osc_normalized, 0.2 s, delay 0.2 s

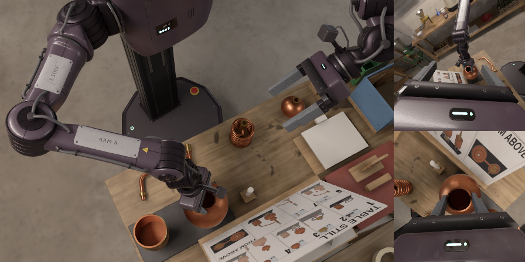R 541 -180 956, 24 20 -95, 63 -78 0, 58. L 536 3 1331, -13 -84 -53, -78 42 -47, 110. Base. Camera 721 -323 2022, -32 21 -93, 56 83 -1

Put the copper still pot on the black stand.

[0.003, 0.002, -0.001, 0.000, 0.000, 0.000, -0.30, 0.002, 0.000, -0.001, 0.000, 0.000, 0.000, -1.00, 0.000, 0.000, 0.000]
